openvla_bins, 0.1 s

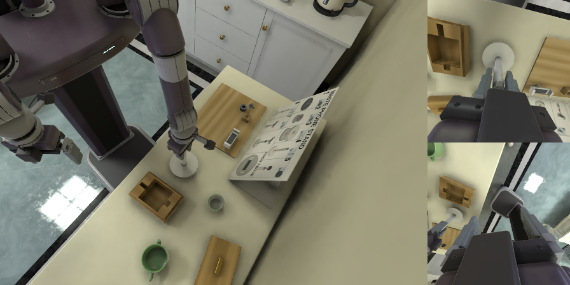R -396 37 615, -9 45 89, -100 -3 -8, 94. L -103 31 834, -10 44 89, 55 -72 42, 31. Base. Camera 1694, 9 -45 -89

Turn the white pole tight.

128 128 128 128 128 128 255 128 127 127 128 128 128 84 128 128 128
